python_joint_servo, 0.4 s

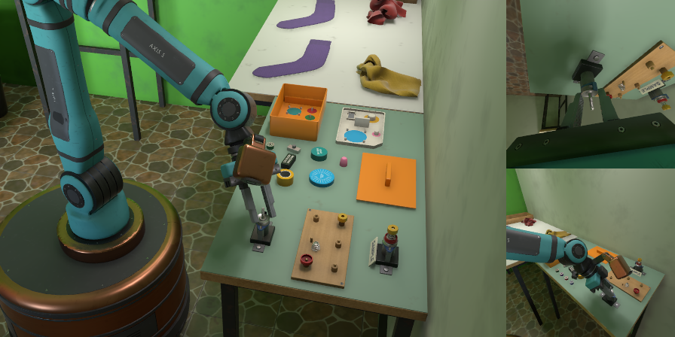R joints 21 -6 122 -36 36 58, 607 -296 62, 36 -51 -78, 82 58 0, 28. Camera 734 -1123 804, -14 79 -60, 98 18 0
arm.servo_j([0.372, -0.104, 2.126, -0.636, 0.620, 1.018])
arm.gripper.move(0.028)

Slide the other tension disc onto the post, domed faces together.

arm.servo_j([0.372, -0.101, 2.126, -0.637, 0.619, 1.020])
arm.gripper.move(0.036)
